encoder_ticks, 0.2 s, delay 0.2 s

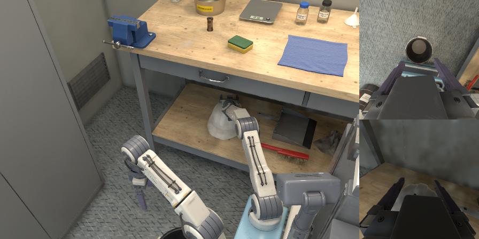R joints 56 60 63 56 -17 -48, 672 -863 171, 30 -87 -39, -95 -32 -1, 80. L joints -17 19 47 0 114 34, 653 73 478, 0 0 -100, 29 -96 0, 80. Torso joints 115. Camera 239 538 1420, 35 -62 -70, -90 -43 -6
2680,2736,2770,2680,1850,1505,80,1859,2259,2584,2050,3347,2432,80,115

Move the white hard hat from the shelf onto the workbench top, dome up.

2654,2811,2600,3170,1775,1062,80,1859,2259,2584,2050,3347,2432,80,114
